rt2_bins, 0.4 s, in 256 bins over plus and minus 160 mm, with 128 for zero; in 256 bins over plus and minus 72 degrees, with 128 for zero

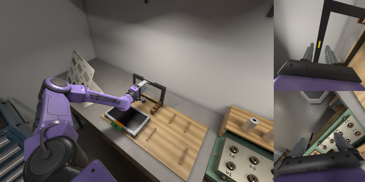R 401 -280 241, 0 0 -100, 57 82 0, 94. L 624 447 172, 100 7 0, 0 0 -100, 39. Base. Camera 113 56 700, 55 50 -67, 67 -74 0

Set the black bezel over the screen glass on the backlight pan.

0 128 128 128 128 128 128 0 129 128 129 128 128 128 149 128 128 128
